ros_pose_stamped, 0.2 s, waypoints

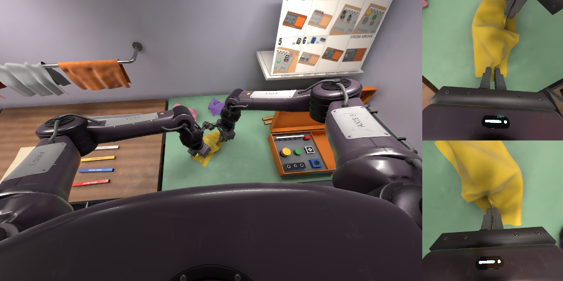R 483 -99 21, -6 16 -98, 94 34 0, 2. L 401 15 69, 13 -11 -99, -67 -75 0, 9. Base. Head -6 62. Camera 121 -7 709, 47 -5 -88, -10 -99 0
right_pose: {position: {x: 0.4833, y: -0.0994, z: 0.0206}, orientation: {x: -0.574, y: -0.814, z: -0.048, w: 0.072}}
right_gripper: {position: 0.0023}
left_pose: {position: {x: 0.4008, y: 0.0153, z: 0.0688}, orientation: {x: 0.931, y: -0.355, z: 0.080, w: 0.030}}
left_gripper: {position: 0.0086}
base: {forward: 0.0000, left: 0.0000, turn_left: 0.000}
head: {pan: -0.101, tilt: 1.079}

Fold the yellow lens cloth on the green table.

right_pose: {position: {x: 0.4845, y: -0.1017, z: 0.0353}, orientation: {x: -0.574, y: -0.814, z: -0.048, w: 0.072}}
right_gripper: {position: 0.0004}
left_pose: {position: {x: 0.3998, y: 0.0171, z: 0.0742}, orientation: {x: 0.931, y: -0.355, z: 0.080, w: 0.029}}
left_gripper: {position: 0.0042}
base: {forward: 0.0002, left: -0.0002, turn_left: 0.000}
